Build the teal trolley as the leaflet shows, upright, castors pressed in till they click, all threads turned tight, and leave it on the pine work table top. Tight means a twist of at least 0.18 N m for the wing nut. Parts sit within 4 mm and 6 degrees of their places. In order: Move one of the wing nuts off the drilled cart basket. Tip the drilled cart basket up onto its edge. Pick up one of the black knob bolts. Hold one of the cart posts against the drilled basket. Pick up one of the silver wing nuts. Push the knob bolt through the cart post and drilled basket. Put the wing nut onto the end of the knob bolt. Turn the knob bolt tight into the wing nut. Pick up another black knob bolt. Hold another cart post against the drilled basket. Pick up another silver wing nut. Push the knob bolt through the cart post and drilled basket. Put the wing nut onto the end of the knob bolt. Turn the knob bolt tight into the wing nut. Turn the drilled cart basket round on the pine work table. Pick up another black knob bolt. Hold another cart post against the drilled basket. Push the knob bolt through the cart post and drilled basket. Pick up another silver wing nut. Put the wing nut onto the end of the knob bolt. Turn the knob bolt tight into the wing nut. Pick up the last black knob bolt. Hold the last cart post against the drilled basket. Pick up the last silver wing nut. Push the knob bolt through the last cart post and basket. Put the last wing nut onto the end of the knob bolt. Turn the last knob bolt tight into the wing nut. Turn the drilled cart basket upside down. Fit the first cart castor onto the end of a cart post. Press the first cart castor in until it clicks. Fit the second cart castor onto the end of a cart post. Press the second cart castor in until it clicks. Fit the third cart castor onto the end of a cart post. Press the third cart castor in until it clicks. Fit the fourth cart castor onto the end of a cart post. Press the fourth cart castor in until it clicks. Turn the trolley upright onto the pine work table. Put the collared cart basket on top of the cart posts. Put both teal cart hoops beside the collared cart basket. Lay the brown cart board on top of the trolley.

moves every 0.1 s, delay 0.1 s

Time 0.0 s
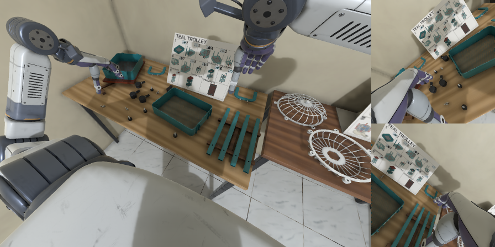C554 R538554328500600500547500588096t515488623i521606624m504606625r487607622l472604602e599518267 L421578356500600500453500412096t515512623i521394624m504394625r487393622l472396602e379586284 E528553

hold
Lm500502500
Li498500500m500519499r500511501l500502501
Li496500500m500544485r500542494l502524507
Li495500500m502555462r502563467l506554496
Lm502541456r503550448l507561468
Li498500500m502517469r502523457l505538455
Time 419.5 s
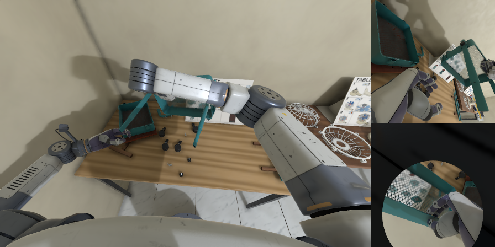C550 R490570363528506596498600494000t516541622i528551624m507555626r490543556l478541551e551559311 L432616324600501491492464407030t515475624i524430625m506430625r490460566l479461559e371595225 E505549

Rt502526486i491484492m497480487 L523524499493506510500t501489497i499506499m500505499r500500497l500500497
L525526499492507512500t500501500i500499500m500500501r500500501l500500501
Ri492481491m497482489 L524526498492507514500t499507502i500499501
L521525497493507516500r500500502l500500502
L518524496494506517500
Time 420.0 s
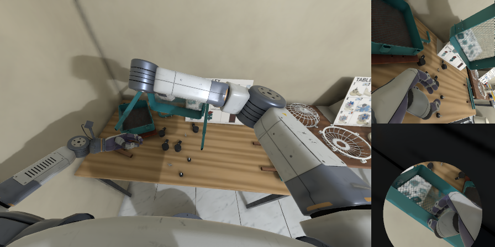C550 R490570363528507596498600494000t517542622i524554626m507552625r490543556l478541551e551559311 L445631323595520477490449415026t515472624i523431625m506432625r490460566l478461560e367588240 E505549

L516522495496505517500
L514519495497504518500
L512517496498504518500
L509516497500503518500
L508514498501502518500
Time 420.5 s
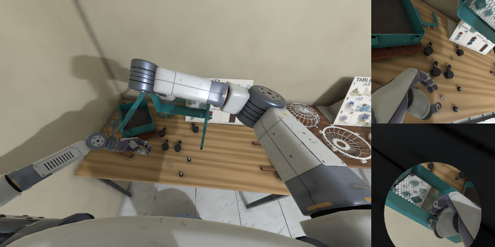C550 R490570363528507596498600494000t517542622i526553625m508553625r490543556l478541551e551559311 L452642321583545467499442419028t514475624i523432626m506432625r490460566l478461560e367587249 E505549

L506512499502501518500
Rt500525487i493481490 L505511499503501518500
L505510500504501518500
L505508501505500518500
L504507502505500518500
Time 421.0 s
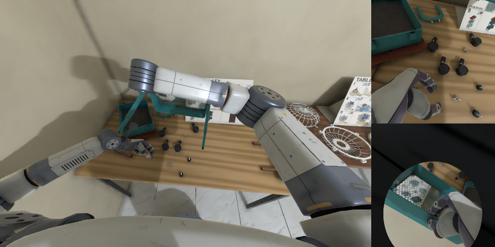C550 R490570363528507596498600494000t517542622i525553625m508553625r490543556l478541551e551559311 L455650321563570467516447417028t514475625i523432626m506432625r490460566l478461560e371592255 E505549

L504506503506500518500
L504505504507500517500
L505505504507499517500
L505504504507499517500
L505503506508500517500
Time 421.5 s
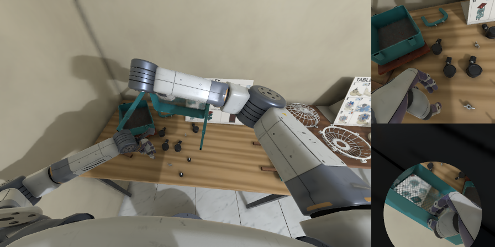C550 R490570363528507596498600494000t517542622i525553625m508553625r490543556l478541551e551559311 L456654323534592478533467411028t514475625i523432626m506432625r490460566l478461560e381602263 E505549

L505503507508500517500e519512516
L505502507508500516500
L505501508509501516500
L506500508509501516500
L506499509509501515500
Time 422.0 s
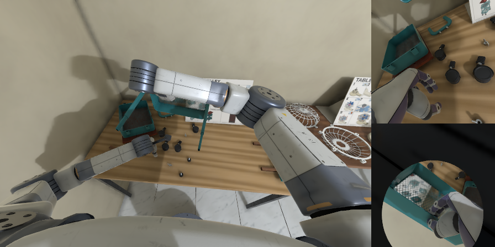C550 R490571363528507596498600494000t517542622i525553625m508553625r490543556l478541551e551559311 L457656328507599492539490408028t514475625i523432626m506432625r490460566l478461560e389608269 E505549

Rt501524488m496481488 L506499509510501515500
L506498510511502515500
L507497511511502515500
L507496511511502514500
L508496511512503513500
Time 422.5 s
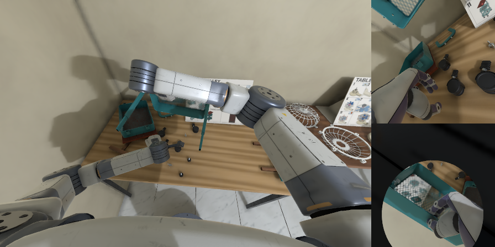C550 R490571363528507596498600494000t517542622i525553625m508553625r490543556l478541551e551559311 L459655334479597511535518408028t514475625i523432626m506432625r490460566l478461560e400613276 E505549

L508494512512504513500
L508493512512505513500e512498513
L509491513513506512500
L509489513514507511500
L509488512513507510500
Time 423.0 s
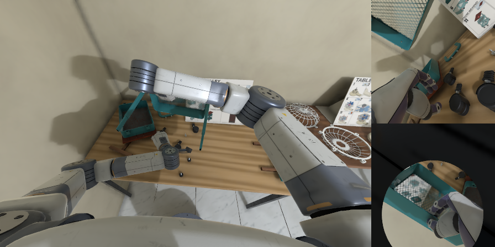C550 R490571363528507596498600494000t517542622i525553625m508553625r490543556l478541551e551559311 L463651342459584535520546413028t514475625i523432626m506432625r490460566l478461560e408613282 E505549

L510487513513508509500
L510486512513509507500
L509484511513510506500
L509483510514511504500
L509480510514512503500e492489507
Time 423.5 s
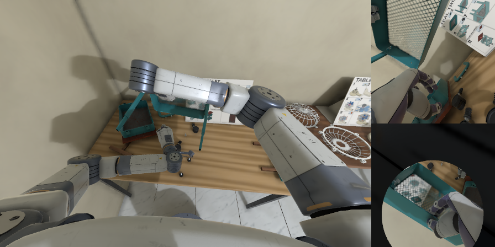C550 R490571363528507596498600494000t517542622i525553625m508553625r490543556l478541551e551559311 L469642351455563563496569428028t514475625i523432626m506432625r490460566l478461560e409610287 E505549

L509479508513513502500e490487507
L510479506512514500500
L509480503512514498500
L509478501512514497500
Rt500524489 L508478499511514496500
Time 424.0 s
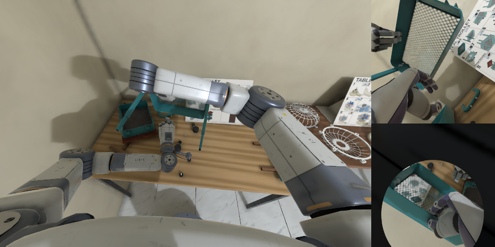C550 R490571363528507596498600494000t517542622i525553625m508553625r490543556l478541551e551559311 L475630355473545585480584450028t514475625i523432626m506432625r490460566l478461560e403604289 E505549

L508479497510514495500
L507480495510514494500e487488501
L507481493510514493500e488488501
L506484495509513493500
L506488499507511494500
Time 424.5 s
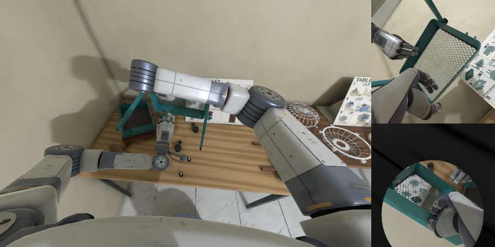C550 R490571363528507596498600494000t517541623i525553625m508553625r490543556l478541551e551559311 L480619354501529596480594472028t514475625i523432626m506432625r490460566l478461560e396598289 E505549

L504493505505507496500
L504498511503504498500
L503501512501502499500
L501501510
L500501505
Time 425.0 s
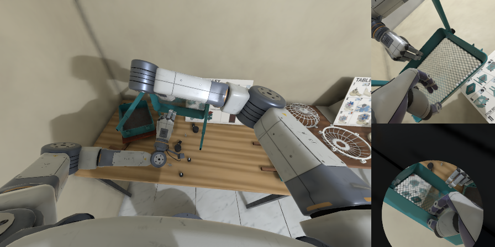C550 R490571363528507596498600494000t517541623i525553625m508553625r490543556l478541551e551559311 L482617358512523597482596480028t514475625i523432626m506432625r490460566l478461560e397597290 E505549

L501500501
hold
hold
hold
hold
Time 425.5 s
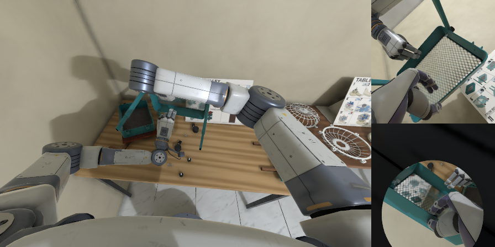C550 R490571363528507596498600494000t517541623i525553625m508553625r490543556l478541551e551559311 L483617359512523597482596480028t514475625i523432626m506432625r490460566l478461560e397597290 E505549

hold
L500499498
hold
hold
hold
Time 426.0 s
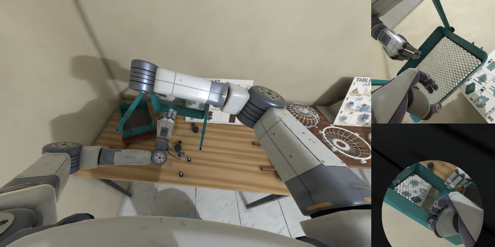C550 R490571363528507596498600494000t517541623i525553625m508553625r490543556l478541551e551559311 L483617359512523597482596480028t514475625i523432626m506432625r490460566l478461560e397597290 E505549

L502499500499500498500
L505500502499500497500
L508501505499501496500
L508502508499501496500
L506502511e508499507
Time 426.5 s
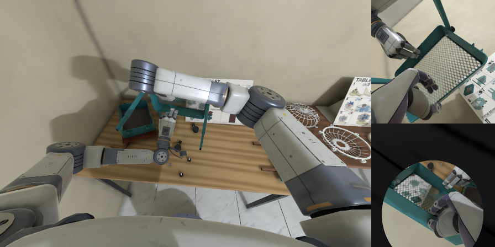C550 R490571363528507596498600494000t517541623i525553625m508553625r490543556l478541551e551559311 L485617361514524596487597478028t514475625i523432626m506432625r490460566l478461560e400599291 E505549

L504502513499500499500
L502502511
L501502507
hold
L500499500
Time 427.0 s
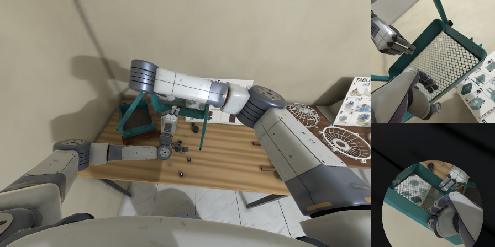C550 R490571363528507596498600494000t517541623i525553625m508553625r490543556l478541551e551559311 L487619366514524596488597477028t514475625i523432626m506432625r490460566l478461560e403598293 E505549

hold
hold
Rt499524488i494480489m496480487 Lt501494500i500506500m500505500
hold
Lt500494500i500506500m500505500
Lt500495500i500506500m500505500
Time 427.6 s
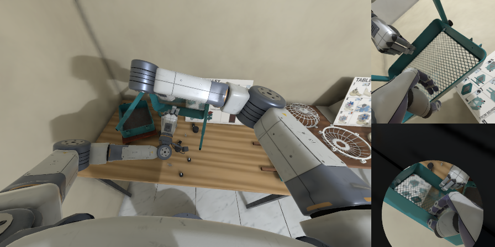C550 R490571363528507596498600494000t516541623i523553625m507553625r490543556l478541551e551559311 L487619366514525596488597477019t515470625i523437626m506436625r490460566l478461560e403598294 E505549

Lt500496500i500506500m500505500
Lt500495500i500507500m500505500
Lt500495500i500507500m500505500
Lt500495500i500507500m500505500
Lt500500499m500505499
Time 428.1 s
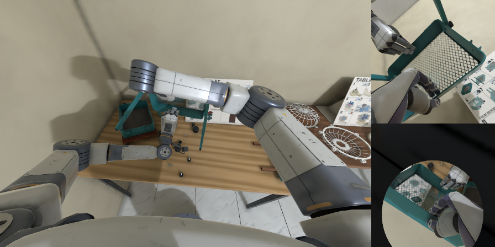C550 R490571363528507596498600494000t516541623i523553625m507553625r490543556l478541551e551559311 L487619366514525596488597477005t515464625i524446626m506444626r490460566l478461560e403598294 E505549

Lt500497499m500501500
Lt501483494i498508497m500505497r500500499l501500499
Lt503469487i496513494m499510494r500500497l501500497
Lt505462480i495518491m499514491
Lm499511493r500500497l501500497
